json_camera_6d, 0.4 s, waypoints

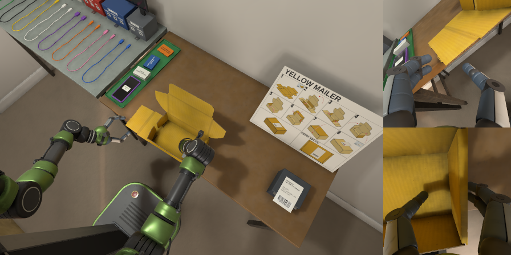R 19 114 952, 22 28 93, 83 45 -33, 73, tips 0 -46 145, 12 44 147, -12 44 147. L -324 -7 1040, 72 -39 57, 32 92 22, 59, tips 0 39 146, 12 -37 147, -12 -38 147. Base. Camera 1757, -2 -38 -93
{"right": {"position": [0.019, 0.114, 0.952], "rotation": [0.512, -0.849, 0.132, 0.830, 0.449, -0.331], "gripper": 0.073, "thumb": [0.000, -0.046, 0.145], "index": [0.012, 0.044, 0.147], "middle": [-0.012, 0.044, 0.147]}, "left": {"position": [-0.324, -0.007, 1.040], "rotation": [0.609, -0.023, -0.793, 0.323, 0.920, 0.221], "gripper": 0.059, "thumb": [0.000, 0.039, 0.146], "index": [0.012, -0.037, 0.147], "middle": [-0.012, -0.038, 0.147]}, "base": [0.000, 0.000, 0.000]}

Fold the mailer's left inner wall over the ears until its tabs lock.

{"right": {"position": [0.019, 0.121, 0.966], "rotation": [0.511, -0.850, 0.129, 0.830, 0.449, -0.330], "gripper": 0.073, "thumb": [0.000, -0.046, 0.145], "index": [0.012, 0.044, 0.147], "middle": [-0.012, 0.044, 0.147]}, "left": {"position": [-0.325, -0.007, 1.039], "rotation": [0.610, -0.023, -0.792, 0.323, 0.920, 0.222], "gripper": 0.060, "thumb": [0.000, 0.038, 0.146], "index": [0.012, -0.038, 0.147], "middle": [-0.012, -0.038, 0.147]}, "base": [0.000, 0.000, 0.000]}
